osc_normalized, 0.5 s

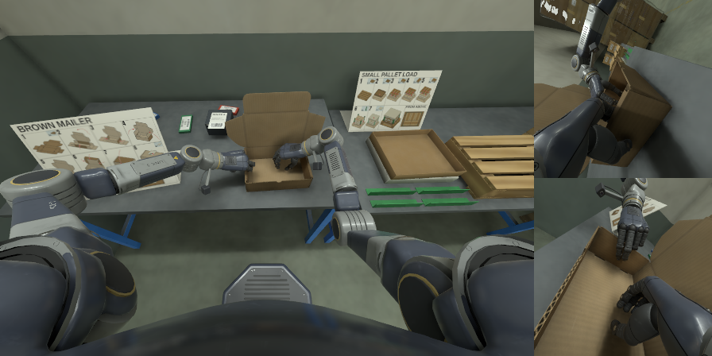R 561 -67 22, 4 20 -98, 18 96 20, 22, tips 18 28 124, 21 64 126, 4 65 125, -13 66 121, -28 68 109. L 534 86 47, 45 -24 -86, 5 97 -25, 5, tips 14 -35 124, 23 -54 123, 6 -55 123, -10 -44 56, -22 -42 51. Base. Head 0 57. Camera 101 3 647, 54 0 -84, 0 -100 0

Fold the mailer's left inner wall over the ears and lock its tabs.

[0.000, 0.000, 0.000, 0.000, 0.000, 0.000, 0.32, -0.021, 0.016, 0.000, 0.000, 0.000, 0.000, 0.000, 0.000, 0.000, 0.000, 0.000, 0.000, 0.000, 0.000, 0.000, -0.005, 0.002, 0.027, 0.078, 0.036, 0.029, 1.00, -0.009, 0.007, 0.006, -0.003, 0.007, -0.003, 0.000, 0.011, -0.007, 0.000, 0.000, 0.000, 0.000, 0.000, 0.000, 0.000, 0.000, 0.000, 0.000, 0.000]
